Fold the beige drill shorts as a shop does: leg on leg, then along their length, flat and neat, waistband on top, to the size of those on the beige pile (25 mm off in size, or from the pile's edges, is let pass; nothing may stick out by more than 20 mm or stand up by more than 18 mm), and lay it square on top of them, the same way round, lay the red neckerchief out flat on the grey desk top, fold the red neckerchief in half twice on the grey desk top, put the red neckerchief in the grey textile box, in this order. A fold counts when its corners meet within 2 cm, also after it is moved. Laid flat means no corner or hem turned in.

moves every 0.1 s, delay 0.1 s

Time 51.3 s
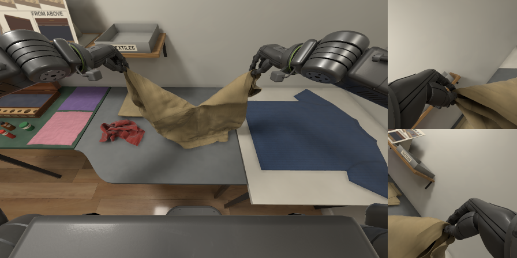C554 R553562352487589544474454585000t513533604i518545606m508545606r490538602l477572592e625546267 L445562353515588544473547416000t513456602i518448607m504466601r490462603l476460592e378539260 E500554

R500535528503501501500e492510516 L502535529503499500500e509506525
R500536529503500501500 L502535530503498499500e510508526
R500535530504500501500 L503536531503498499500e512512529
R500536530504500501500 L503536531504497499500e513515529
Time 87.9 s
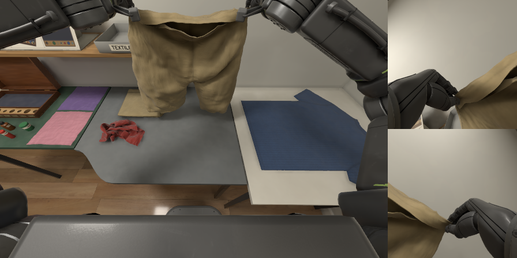C554 R543528373501569572500428569000t513534605i518548606m504546608r490538602l477540592e605544293 L457529374501570572499572430000t512469605i519456606m503457607r489462602l477460592e395527283 E500554

hold
hold
hold
hold
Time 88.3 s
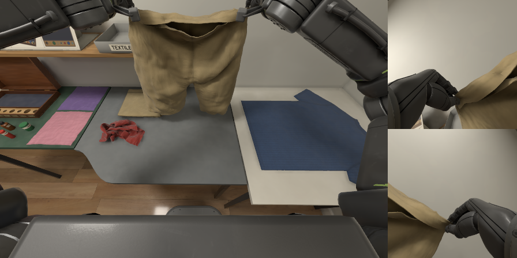C554 R543528373501569572500428569000t513534605i518548606m504546608r490538602l477540592e605544293 L457529374501570572499572430000t512469605i519456606m503457607r489462602l477460592e395527283 E500554

hold
hold
hold
hold
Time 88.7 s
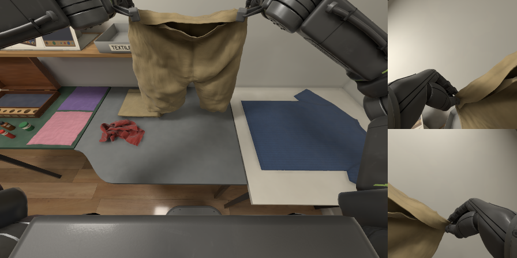C554 R543528373501569572500428569000t513534605i518548606m504546608r490538602l477540592e605544293 L457529374501570572499572430000t512468605i519456606m503457607r489462602l477460592e395527283 E500554

hold
hold
hold
hold
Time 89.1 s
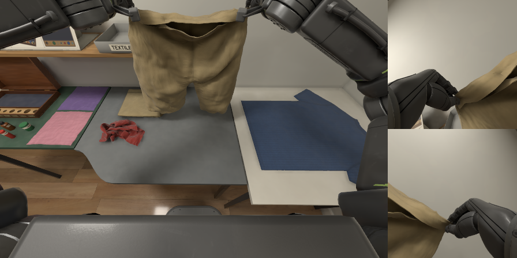C554 R543528373501569572500428569000t513534605i518548606m504546608r490538602l477540592e605544293 L457529374501570572499572430000t512468605i519456606m503457607r489462602l477460592e395527283 E500554

hold
hold
hold
hold
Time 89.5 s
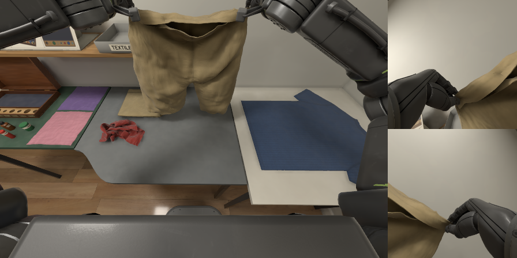C554 R543528373501569572500428569000t513534605i518548606m504546608r490538602l477540592e605544293 L457529374501570572499572430000t512468605i519456606m503457607r489462602l477460592e395527283 E500554

hold
hold
hold
hold
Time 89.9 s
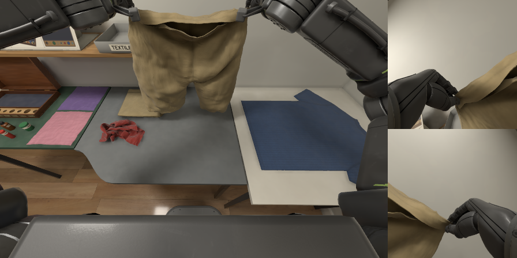C554 R543528373501569572500428569000t513534605i518548606m504546608r490538602l477540592e605544293 L457529374501570572499572430000t512468605i519456606m503457607r489462602l477460592e395527283 E500554

hold
hold
hold
hold
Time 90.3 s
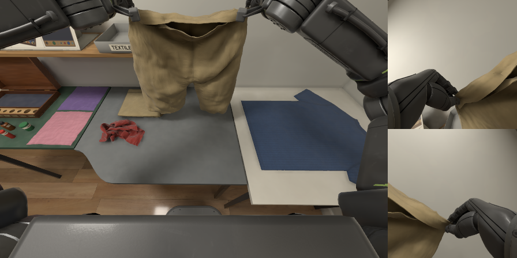C554 R543528373501569572500428569000t513534605i518548606m504546608r490538602l477540592e605544293 L457529374501570572499572430000t512468605i519456606m503457607r489462602l477460592e395527283 E500554

hold
hold
hold
hold
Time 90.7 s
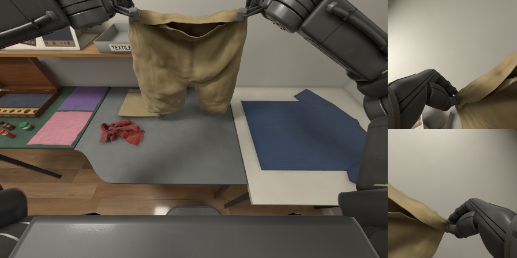C554 R543528373501569572500428569000t513534605i518548606m504546608r490538602l477540592e605544293 L457529374501570572499572430000t512468605i519456606m503457607r489462602l477460592e395527283 E500554

hold
hold
hold
hold
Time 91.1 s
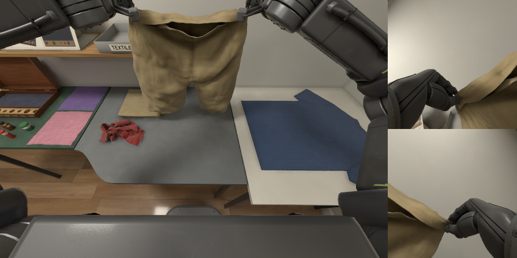C554 R543528373501569572500428569000t513534605i518548606m504546608r490538602l477540592e605544293 L457529374501570572499572430000t512468605i519456606m503457607r489462602l477460592e395527283 E500554

hold
hold
hold
hold
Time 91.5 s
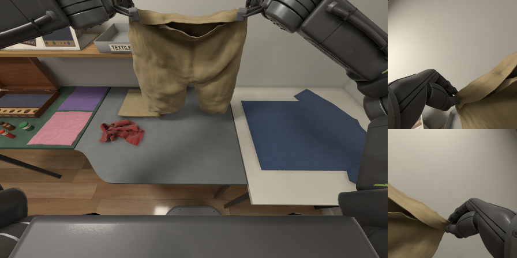C554 R543528373501569572500428569000t513534605i518548606m504546608r490538602l477540592e605544293 L457529374501570572499572430000t512468605i519456606m503457607r489462602l477460592e395527283 E500554

hold
hold
hold
hold
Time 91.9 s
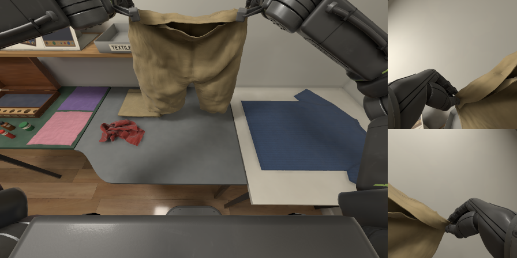C554 R543528373501569572500428569000t513534605i518548606m504546608r490538602l477540592e605544293 L457529374501570572499572430000t512468605i519456606m503457607r489462602l477460592e395527283 E500554

hold
hold
hold
hold
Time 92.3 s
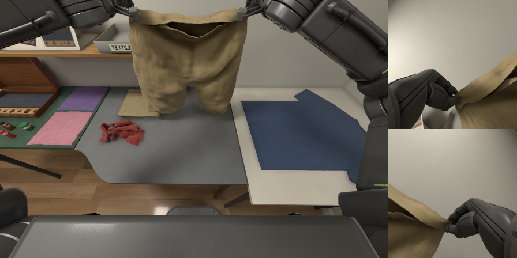C554 R543528373501569572500428569000t513534605i518548606m504546608r490538602l477540592e605544293 L457529374501570572499572430000t512468605i519456606m503457607r489462602l477460592e395527283 E500554

hold
hold
hold
hold
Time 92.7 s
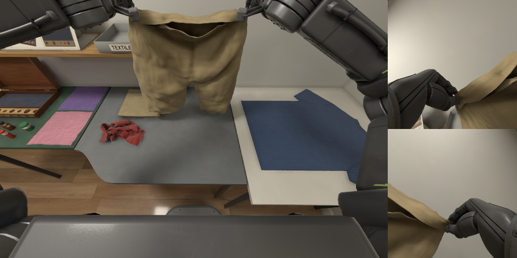C554 R543528373501569572500428569000t513534605i518548606m504546608r490538602l477540592e605544293 L457529374501570572499572430000t512468605i519456606m503457607r489462602l477460592e395527283 E500554

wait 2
R501498499 L500499500 B499500500
R501498501 L500499502 B497500500
R501498503 L500498504 B495500500
R500499505 L501498505 B493501500
R500499508 L501498507 B491501500
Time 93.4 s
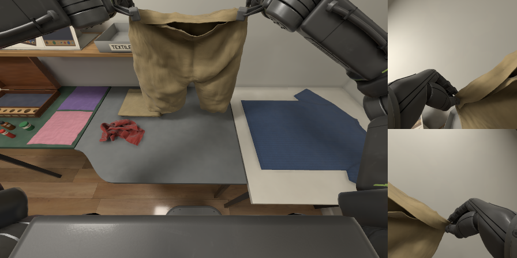C555 R543528374501569572500428569000t513534605i518548606m504546608r490538602l477540592e605544292 L457528375501570572499572430000t512468605i519456606m503457607r489462602l477460592e395527283 E500554

R500499511 L500499510 B489501499
R501499512e494496504 L500499512 B488501499
R502499514e493497505 L501499514 B486501500
R501498515 L501499515 B485501500
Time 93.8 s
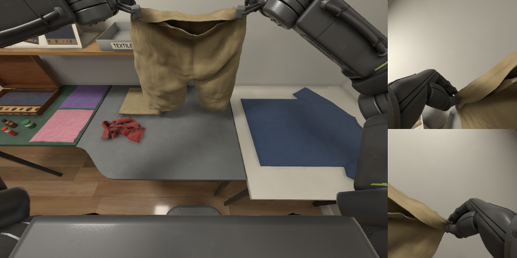C555 R543528378501569572500428569000t513534605i518548606m504546608r490538602l477540592e604544294 L457528379501570572499572430000t512468605i519456606m503457607r489462602l477460592e397527285 E500554

R501498516 L501498515 B485501500
R501498516 L501498516 B485501499
R501500518 L501499517e511499510 B484501499
R501500518 L501499518e511498509 B484501499
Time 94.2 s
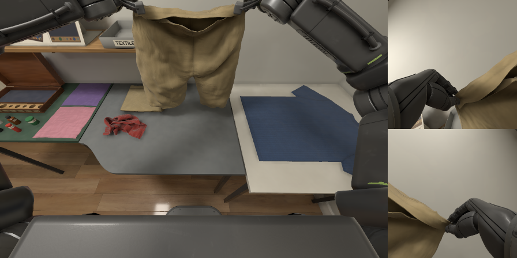C555 R544528385501569572500428569000t513534605i518548606m504546608r490538602l477540592e600544295 L458528386501570572499572430000t512468605i519456606m503457607r489462602l477460592e401527288 E500554

R501499517 L501499516 B484501500
R502498516 L500499516 B485501500
R501499515 L500499515 B486501500
R501499514 L500498514 B487501500
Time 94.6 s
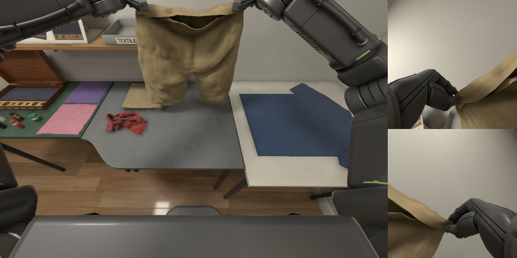C554 R544528392501569572500428569000t513534605i518548606m504546608r490538602l477540592e597544298 L458528393501570572499572430000t512468605i519456606m503457607r489462602l477460592e404526291 E500554

R501499513 L501499513 B488501500
R501499511 L501499511 B489501499
R501499509 L500499509 B491501499
R501499507 L501498507 B493501500
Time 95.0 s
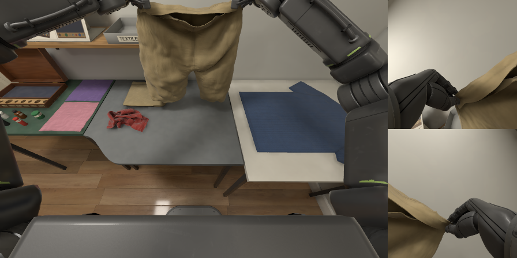C555 R544528397501569572500428569000t513534605i518548606m504546608r490538602l477540592e595544300 L458528397501570572499572430000t512468605i519456606m503457607r489462602l477460592e407527294 E500554

R500499505 L500498505 B495500500
R500499503
L500499500
hold
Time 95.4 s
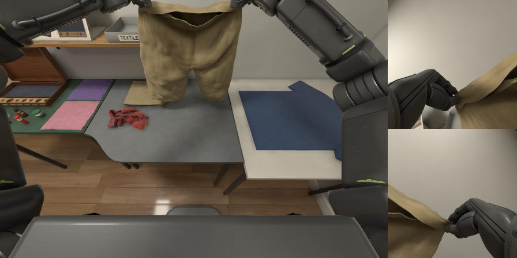C554 R544528399501569572500428569000t513534605i518548606m504546608r490538602l477540592e594544301 L459528400501570572499572430000t512468605i519456606m503457607r489462602l477460592e409527295 E500554

hold
hold
hold
hold
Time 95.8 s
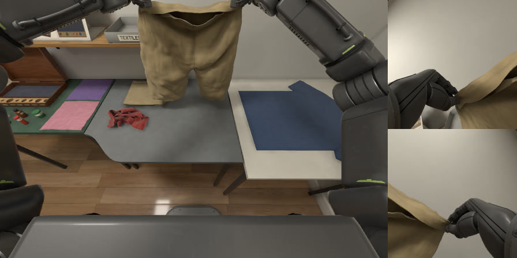C555 R544528399501569572500428569000t513534605i518548606m504546608r490538602l477540592e593544301 L459528400501570572499572430000t512468605i519456606m503457607r489462602l477460592e408527295 E500554

hold
hold
hold
hold
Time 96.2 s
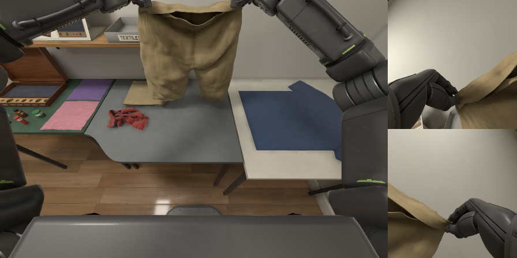C555 R544528399501569572500428569000t513534605i518548606m504546608r490538602l477540592e593544301 L458528400501570572499572430000t512468605i519456606m503457607r489462602l477460592e408527295 E500554

R500499498 L500499498
hold
hold
hold
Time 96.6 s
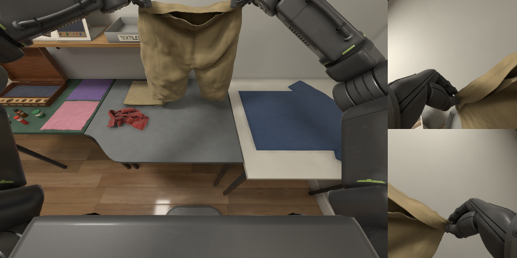C555 R544528399501569572500428569000t513534605i518548606m504546608r490538602l477540592e593544301 L459528400501570572499572430000t512468605i519456606m503457607r489462602l477460592e408527295 E500554

hold
hold
hold
hold
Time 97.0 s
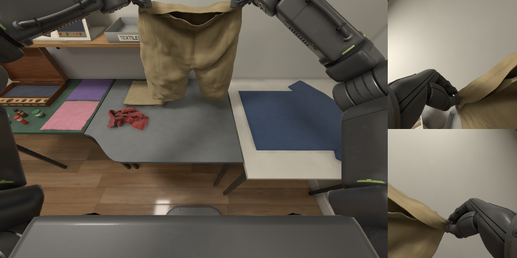C555 R544528399501569572500428569000t513534605i518548606m504546608r490538602l477540592e593544301 L459528400501570572499572430000t512468605i519456606m503457607r489462602l477460592e408527295 E500554

hold
hold
hold
hold
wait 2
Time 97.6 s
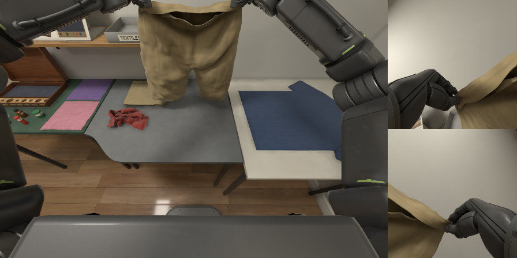C555 R544528399501569572500428569000t513534605i518548606m504546608r490538602l477540592e593544301 L459528400501570572499572430000t512468605i519456606m503457607r489462602l477460592e408527295 E500554

hold
hold
R501502506501500500500 L499502506501500500500
R501506515502500500500 L499506515502500500500
R501509521 L499509521502500500500
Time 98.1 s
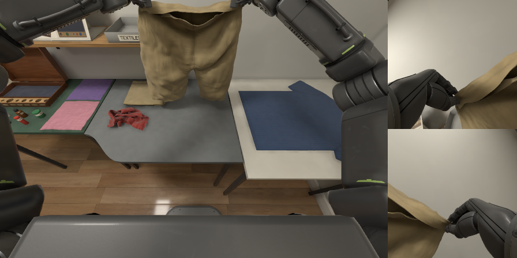C555 R545528400501569572500428569000t513534605i518548606m504546608r490538602l477540592e593544301 L458528400501569572499572431000t512468605i519456606m503457607r489462602l477460592e409527295 E500554

R501510523502500500500 L498510523502500500500
R501510522502500500500 L498510522502500500500
R501509521503500500500 L497509521503500500500
R501509521 L498509521
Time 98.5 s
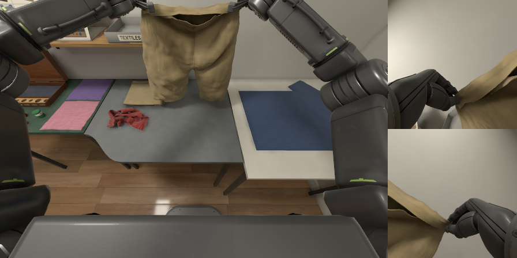C555 R545533409500568574500426568000t513534605i518548606m504546608r490538602l477540592e587546304 L458533409501568573499573432000t512468605i519456606m503457607r489462602l477460592e414531300 E500554

R501508520503500500500 L498508520503499500500
R501506514 L499505513
L499502505
hold
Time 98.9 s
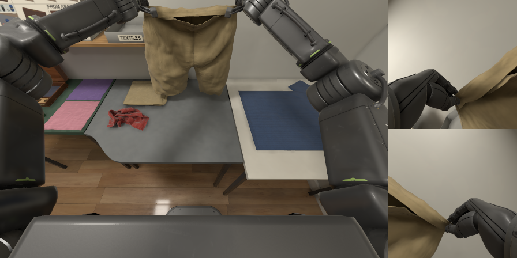C555 R545535416501566575500425566000t513534605i518548606m504546608r490538602l477540592e584547306 L457535416500566575500575434000t512468605i519456606m503457607r489462602l477460592e418534303 E500554

hold
hold
hold
L500499499
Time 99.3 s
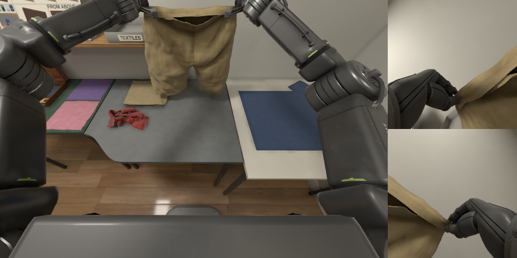C555 R545536416500565576500424565000t513534605i518548606m504546608r490538602l477540592e583548306 L457536416500566575500575434000t512468605i519456606m503457607r489462602l477460592e418534303 E500554

hold
hold
hold
R500499496 L500500497
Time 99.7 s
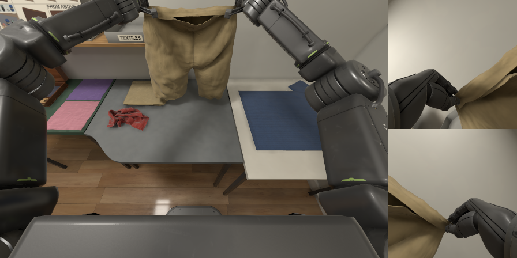C555 R545536416500566576500424566000t513534605i518548606m504546608r490538602l477540592e583548306 L457536417500566575500575434000t512468605i519456606m503457607r489462602l477460592e419534303 E500554

R501505491499500500500 L500506492e496500498
R501513485 L499513485499500500500e489502495
R500518480498500500500 L499517480
R500520478e517512493 L500520478498501500500
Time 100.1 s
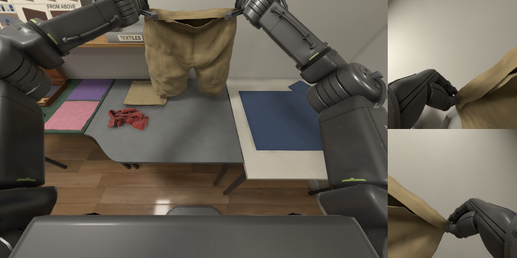C555 R545538414501566575500425566000t513534605i518548606m504546608r490538602l477540592e585549305 L457538415500566575500575434000t512468605i519456606m503457607r489462602l477460592e417534302 E500554

R500521477498500500500e518509492 L500522477497501500500
R501523477497500501500 L499523477
R501525476496500501500 L499525476497500500500
R501525476496500500500 L500525476497500500500
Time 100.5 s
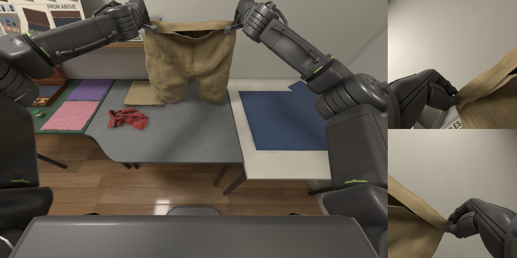C555 R545547406500568573501427568000t513534605i518548606m504546608r490538602l477540592e594554301 L457546407501568573500573432000t512468605i519456606m503457607r489462602l477460592e408538298 E500554

R500525475496499500500 L500526475496500500500
R500526474496499500500 L500527474495500500500
R501528474495500500500 L500528474495500500500
R501528473495500500500 L500528473494500500500e488507492
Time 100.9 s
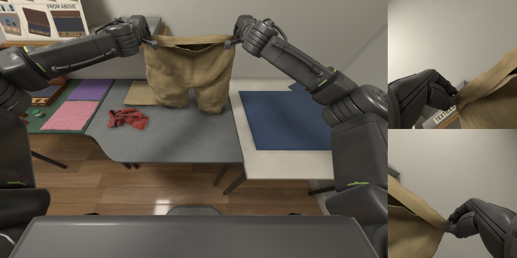C555 R545555399500571570500430571000t513534605i518548606m504546608r490538602l477540592e598558298 L457555399500571571500571429000t512468605i519456606m503457607r489462602l477460592e404541296 E500554

R500529473494500500500 L500529473494500500500e489506492
R501530473493500500500 L500530473493500500500e490505492
R500531473492500500500 L500531472493500500500
R500531472492500500500 L500532472492500500500
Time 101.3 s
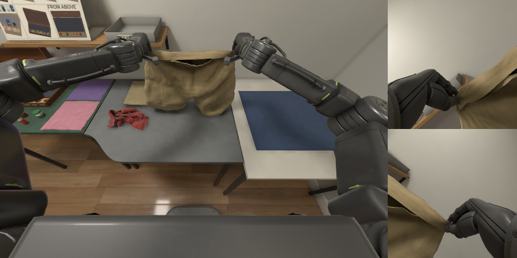C555 R545565390500576565501435576000t513534605i518548606m504546608r490538602l477540592e603562295 L457565390500575566500566425000t512468605i519456606m503457607r489462602l477460592e400543293 E500554

R500532472492500500500e510506490 L500532472492501500500
R500533471492500500500 L499532472491500500500
R500533471491500500500 L500533471491500500500
R500533470491500500500 L500533470491500500500
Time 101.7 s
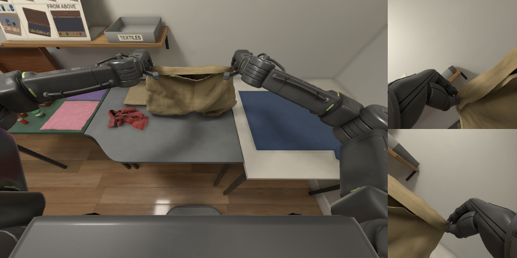C555 R545577380500581558501442581000t513534605i518548606m504546608r490538602l477540592e606565291 L457577381501581558500558419000t512469605i519456606m503457607r489462602l477460592e396546290 E500554

R500533471491500500500 L500534470491500500500
R500534470491500500500 L500533470491500500500e494506494
R500533470492500500500 L500534470492500500500
R501533470492500500500 L500533470492500500500
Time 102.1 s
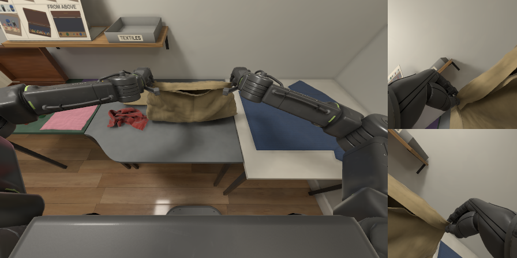C554 R545591369500588548501452588000t513534605i518548606m504545607r490538602l477540592e610569286 L457591369501587549500549413000t512469605i519456606m503457607r489462602l477460592e393550287 E500554

R501533469492500500500 L500533469492500500500
R501533469492500500500e506507490 L500532469492500501500
R500532469493500500500e506506490 L500532469493501500500
R500532469494500500500 L499532469494500500500
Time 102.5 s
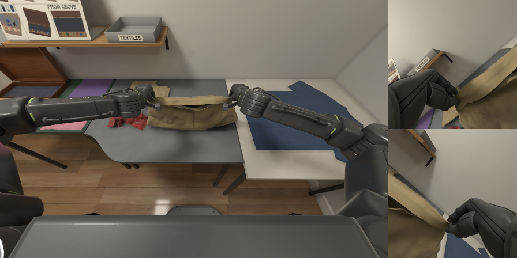C554 R545603358500592540501460592000t513534605i518548606m504545607r490538602l477540592e613572282 L457603359500592540500540408000t512469605i519456606m503457607r489462602l477460592e391554285 E500554

R500532469494500500500 L500532469494500500500
R500532469494500500500 L500532469494500500500
R500531470494500500500 L500531469494500500500
R500530470495500500500 L500530469495500500500e498510496
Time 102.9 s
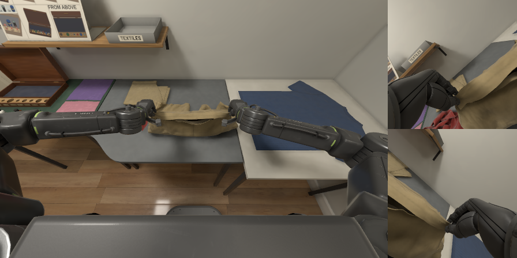C554 R545615347500594534501466594000t513534605i518548606m504545607r490538602l477540592e614576278 L457615348500594534500534406000t512469605i519456606m503457607r489462602l477460592e389559282 E500554

R500530470495500500500 L500530470495500500500
R500530469495500500500 L500530470495500500500
R501529470495500500500 L500530470495500500500
R500528470495500500500e502508491 L500528471495500500500
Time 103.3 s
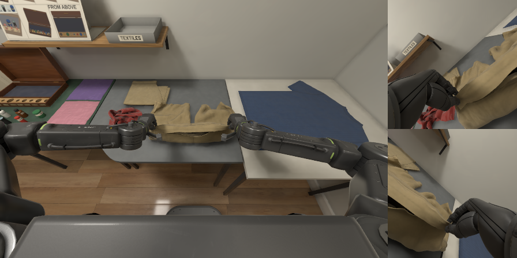C554 R545624338500596529501471596000t513534605i518548606m504545607r490538602l477540592e615579275 L457624339501596529500529404000t512469605i519456606m503457607r489462602l477460592e389562281 E500554

R500528471495500500500e502507492 L499528471495500500500
R500527471495500500500 L500527471495501500500
R500526472495500500500 L500526472496501500500
R500526473495500500500 L500525473495500500500
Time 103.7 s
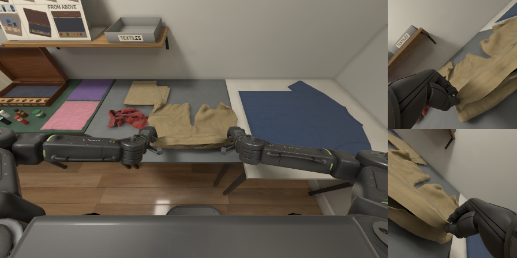C554 R545634328500597523501477597000t513534605i518547606m504545607r490538602l477540592e616582271 L457634328501597523500523403000t512469605i519456606m503457607r489462602l477460592e388567280 E500554

R500525474495500500500 L500524473495500500500e503510499
R501524474495500500500 L500524473495500500500
R501522474495500500500 L500523474495500500500
R500522474495500500500 L500522475494500500500
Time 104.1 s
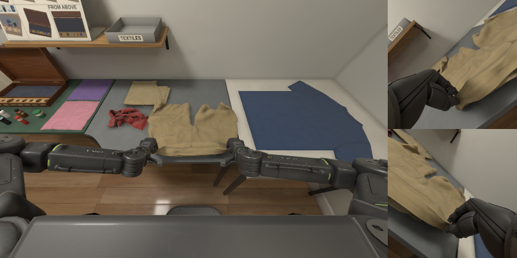C554 R545643319500598517501483598000t513534605i518547606m504545607r490538602l477540592e616586268 L457643319501598518500518402000t512469605i519456606m503457607r489462602l477460592e389571279 E500554

R500521475494500500500 L500520476494500500500
R500519477494499500500 L500519476494500500500
R500518477494500500500 L499519477494500500500
R500517479494500500500 L499517479494500500500
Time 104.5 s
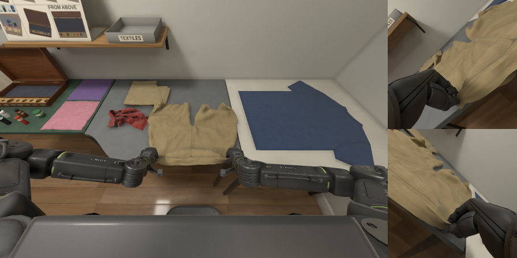C554 R545651310499599511501489599000t513534605i518547606m504545607r490538602l477540592e616589265 L457651310501599511500511401000t512469605i519456606m503457607r489462602l477460592e389575277 E500554

R500512485 L499511485
L500505492
hold
hold
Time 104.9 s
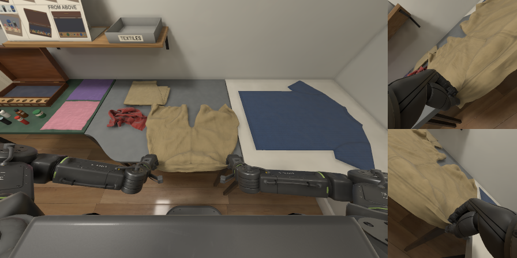C554 R545656304499600506501494600000t513534605i518547606m504545607r490538602l477540592e616590263 L457656305501600506500506400000t512469605i519456606m503457607r489462602l477460592e389578276 E500554

hold
R500499499
Re500498504
L500500500e502497505
R500500499499500499500 Le502497505
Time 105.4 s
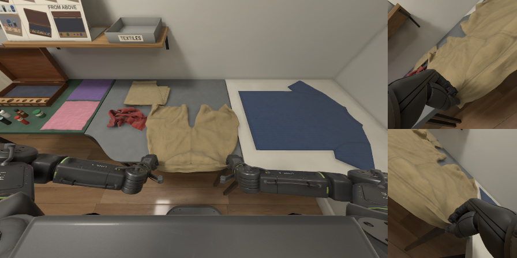C554 R545656304499600506501494600000t513534605i518547606m504545607r490538602l477540592e616590264 L457656305501600506500506400000t512469605i519456606m503457607r489462602l477460592e389578276 E500554

hold
L500500499499500500500
hold
hold
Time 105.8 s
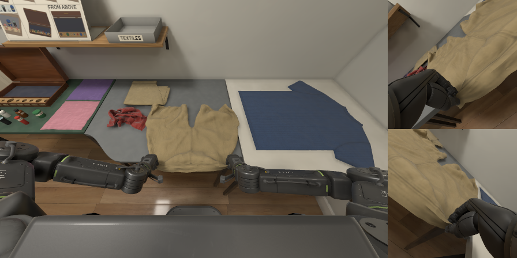C554 R545656304500600505501495600000t513534605i518547606m504545607r490538602l477540592e616590265 L457656305501600506500506400000t512469605i519456606m503457607r489462602l477460592e390577277 E500554

hold
Rt505534480m500486492
Rt503523488i499488494m500494495r499507501l498506501
Rt500499498i500505499m499509498r498521502l498517502
Rt499481500i500514499m499522500r499526500l500523500
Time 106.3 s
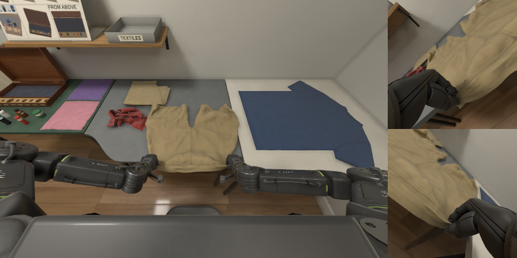C554 R545656304500600505501495600000t513534604i518548606m504546606r489542603l476544592e616590265 L457656305501600505500505400000t512469605i519456606m503457607r489462602l477460592e390577277 E500554

Rt499477500i500518499m500518499r500517499l502520499
Rt499478500i500515500m500512499r502507498
Rt500492500i500506500r501504499l501505499
Rt500499500m500501500
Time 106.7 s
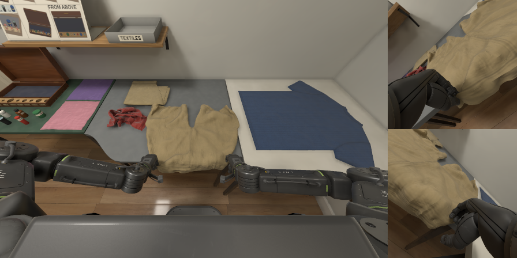C554 R545656304500600505501495600042t512511604i518567605m504566605r489564602l477567592e616590265 L457656305501600505500505400000t512469605i519456606m503457607r489462602l477460592e390577277 E500554

hold
hold
hold
hold
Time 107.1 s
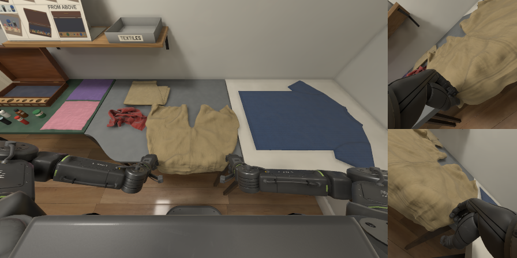C554 R545656304500600505501495600041t513513604i518566605m504566605r489566602l477567592e616590265 L457656305501600505500505400000t512469605i519456606m503457607r489462602l477460592e390577277 E500554

hold
hold
R500500500
hold
